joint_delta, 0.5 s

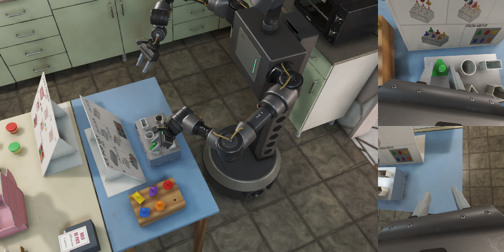R joints 95 54 -100 118 -57 -25 -49, 579 -292 186, 56 17 -81, 28 -96 0, 52. L joints 80 30 -89 96 -62 -35 -47, 651 161 120, 56 -13 -82, -23 -97 0, 35. Torso joints 747. Camera 819 1014 1501, -21 -53 -82, -94 35 2

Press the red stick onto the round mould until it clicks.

L530524514577432506576500
